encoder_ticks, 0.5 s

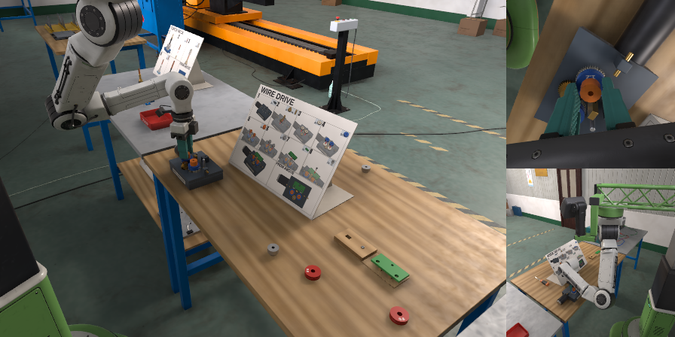R joints -104 45 120 130 -38 -101 37, 553 34 81, 0 0 -100, 94 33 0, 29. Torso joints 595. Base. Camera -229 -779 695, 70 48 -52, 57 -82 0
861,2555,3409,3532,1612,894,2473,29,595,0,0,2048

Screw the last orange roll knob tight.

862,2556,3409,3531,1611,895,2476,0,595,0,0,2048
